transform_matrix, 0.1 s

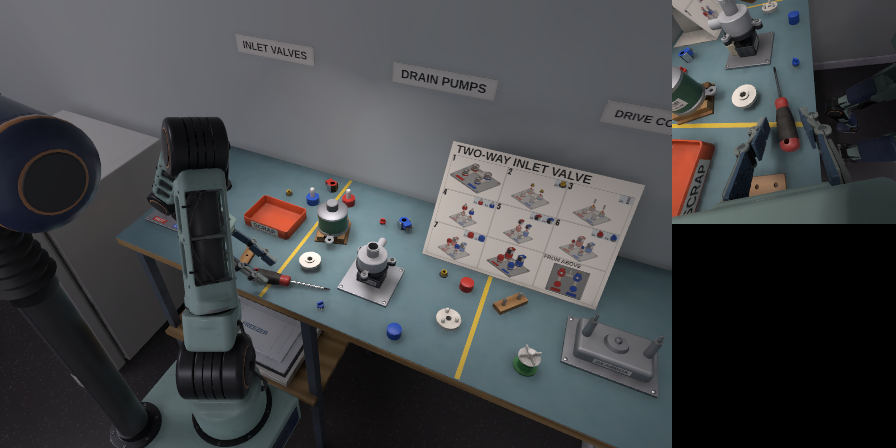R 348 142 48, 17 -69 -70, -97 -23 0, 52. Base. Camera -224 -368 868, 65 35 -68, 45 -89 -2
matrix: 0.161 -0.972 0.169 0.348 -0.684 -0.233 -0.691 0.142 0.712 -0.005 -0.703 0.048; gripper: 0.052
base: 0.000 0.000 0.000

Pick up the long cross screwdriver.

matrix: 0.160 -0.972 0.171 0.350 -0.686 -0.234 -0.689 0.136 0.710 -0.007 -0.705 0.028
